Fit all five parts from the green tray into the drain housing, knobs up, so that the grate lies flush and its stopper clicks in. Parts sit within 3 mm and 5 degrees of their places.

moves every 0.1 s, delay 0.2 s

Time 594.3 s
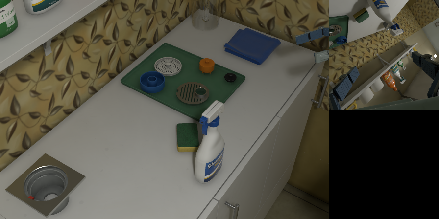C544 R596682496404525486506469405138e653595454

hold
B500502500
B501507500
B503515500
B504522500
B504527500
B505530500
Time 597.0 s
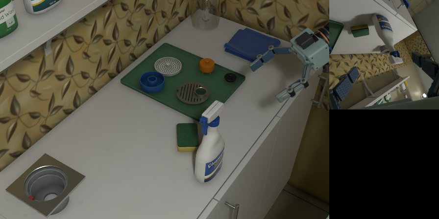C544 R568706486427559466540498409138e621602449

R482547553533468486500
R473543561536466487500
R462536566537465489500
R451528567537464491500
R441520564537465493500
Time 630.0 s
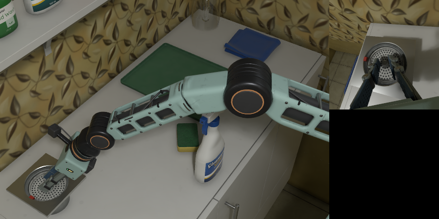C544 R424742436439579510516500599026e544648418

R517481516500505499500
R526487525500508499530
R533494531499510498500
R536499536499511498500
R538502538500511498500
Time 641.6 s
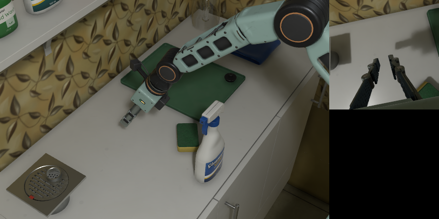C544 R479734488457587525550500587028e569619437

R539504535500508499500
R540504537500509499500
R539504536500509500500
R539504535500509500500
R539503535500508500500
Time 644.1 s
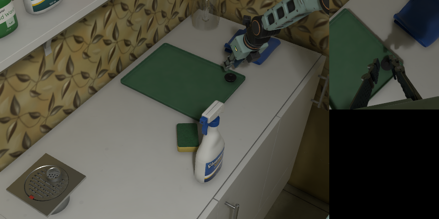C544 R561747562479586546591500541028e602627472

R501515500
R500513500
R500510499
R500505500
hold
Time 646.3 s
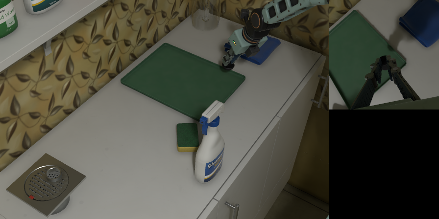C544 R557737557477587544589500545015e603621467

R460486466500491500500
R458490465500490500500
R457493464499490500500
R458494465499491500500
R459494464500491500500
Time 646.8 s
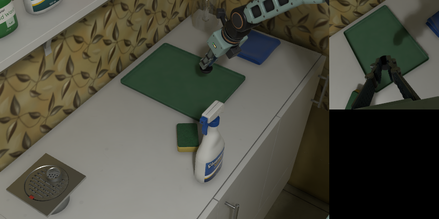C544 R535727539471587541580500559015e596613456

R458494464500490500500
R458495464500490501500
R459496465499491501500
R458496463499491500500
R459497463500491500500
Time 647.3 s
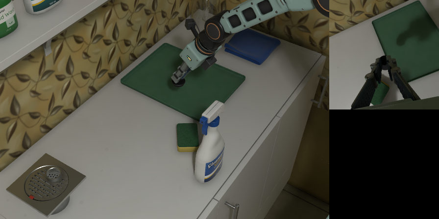C544 R512724519464587534569500573015e589611448

R459499463500491501500
R459499463500492501500
R460500463500492500500
R460501463500492500500
R459502463500492501500
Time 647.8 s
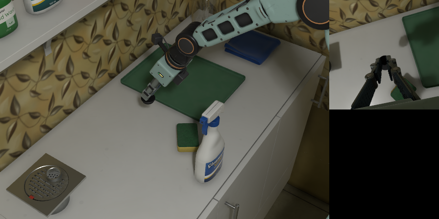C544 R489723499459587528556500583015e580613441

R460503463500492500500
R460503462500492500500
R461503463500492501500
R461503462500492501500
R460503462500492501500
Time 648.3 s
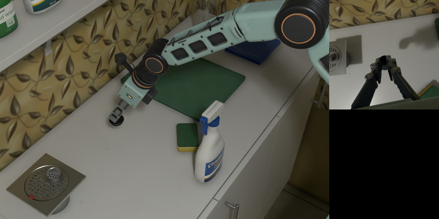C544 R467724478455587521543500590015e568618435

R459503462500492501500
R460503463500493501500
R461503463500493501500
R462503464500492501500
R464503467500492501500
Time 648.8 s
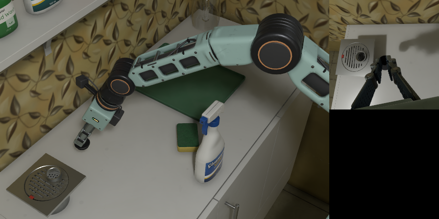C544 R444726457453587515529500596015e557629429

R470503474500494501500
R479504481500496501500
R487505488500497501500
R494508495
R498511498499499500500
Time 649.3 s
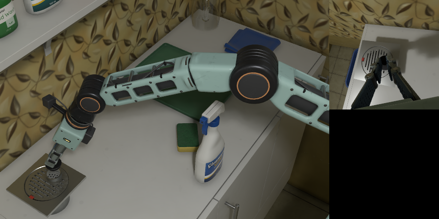C544 R429728442451587509518500598015e547643424

R499508500
hold
hold
hold
R501506501
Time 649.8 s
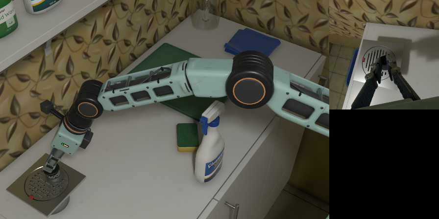C544 R427732441451587508516500599015e545647424

R501511501
R501513501
R500513500
R500514500
R501519500
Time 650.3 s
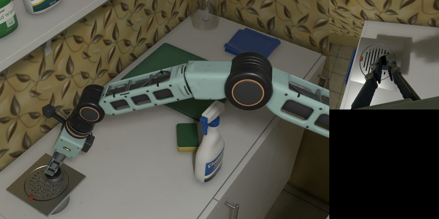C544 R428736442450587508516500599015e545648424

R501525500
R501530500
hold
R501530500
hold
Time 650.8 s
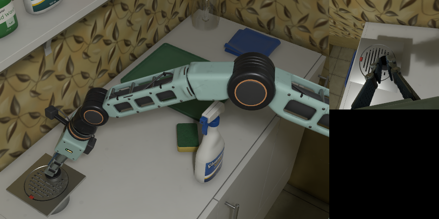C544 R428736442448585508516500599015e545649424

hold
R500523500
R500516500
R500509500
R500503500
R500499500
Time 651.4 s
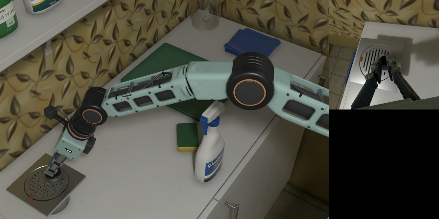C544 R427736442449586508516500599015e545648424

R501496500
hold
hold
hold
R500501501
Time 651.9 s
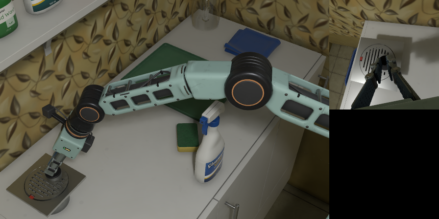C544 R428735442451587508517500599015e545648424

R500502501
R500502500
R500501500501500500515
hold
R500500500500500500500
hold
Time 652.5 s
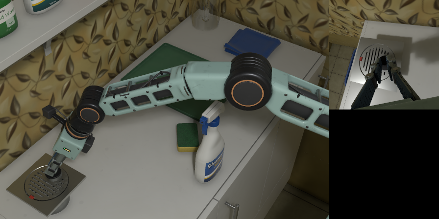C544 R428736442451587508516500599015e545648424

R500499500
R500494500
R501487500
R505481499
R511478497500500500540
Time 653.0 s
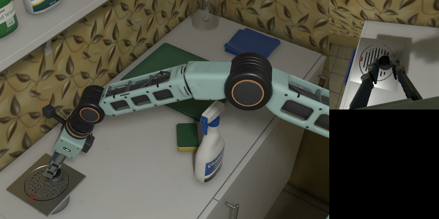C544 R427735442451587508516500599030e545648424

R522476495500500500540
R532478494500500499540
R535481494500500499540
R532486494500500499540
R524490495500500499540
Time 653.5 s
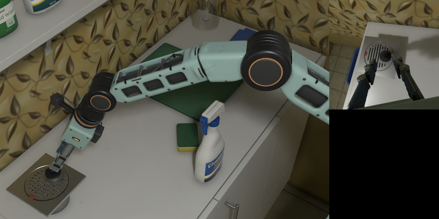C544 R437723440450586508517500599050e553632423

R517493496500499499540
R509497498500499499540
R503500499500500499532
hold
hold
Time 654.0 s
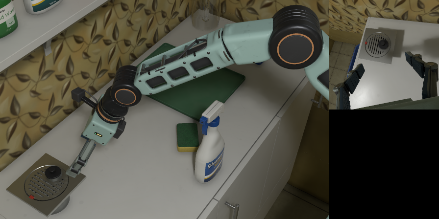C544 R449718438450586508516500599121e562620422

hold
hold
hold
hold
hold
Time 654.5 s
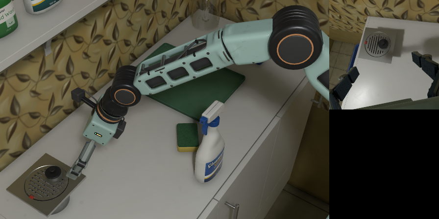C544 R449718438451587509516500599138e561620421

hold
hold
hold
hold
hold
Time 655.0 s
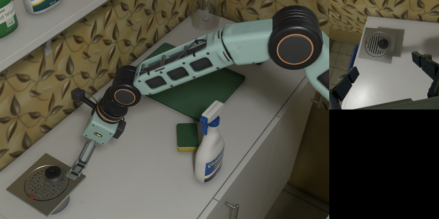C544 R449718438451587509516500599138e561620421

done
